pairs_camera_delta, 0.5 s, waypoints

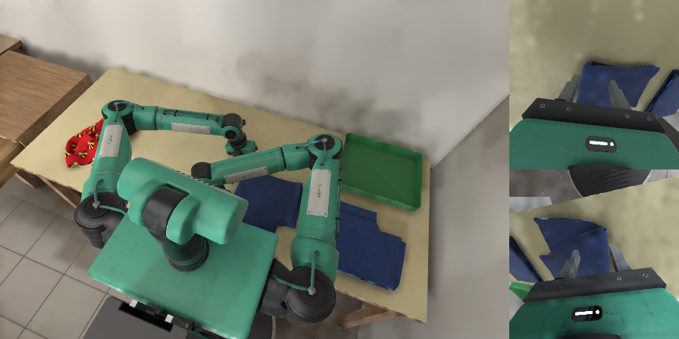R -107 151 1004, 25 62 75, -91 -12 40, 58. L -26 -23 1122, 25 61 75, 91 12 -41, 58. Base. Camera 1006, 4 -55 -84

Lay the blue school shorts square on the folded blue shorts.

R: position x=+5 y=+28 z=+46 rotation rx=+0.5 ry=-0.7 rz=+1.1 | L: position x=+5 y=+35 z=+41 rotation rx=+0.3 ry=-0.7 rz=+0.8 | base forward=+0 left=+0 turn_left=+0.0
